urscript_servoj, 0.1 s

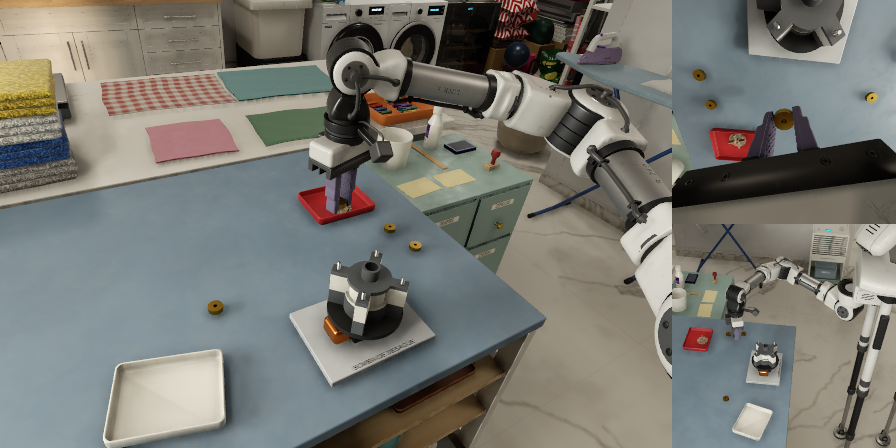R joints 31 99 -80 99 -80 99 -132, 718 171 177, 1 0 -100, -37 93 0, 23. Torso joints 677. Base. Camera 189 476 582, 70 -40 -60, -45 -89 7
servoj([0.5341, 1.7299, -1.3934, 1.7277, -1.3898, 1.7192, -2.2972])
rq_move(202)
set_torso([0.677])
set_base([0.000, 0.000, 0.0000])

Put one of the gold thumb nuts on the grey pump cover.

servoj([0.6199, 1.7518, -1.3592, 1.9042, -1.3226, 1.7127, -2.4848])
rq_move(255)
set_base([0.000, 0.000, -0.0001])
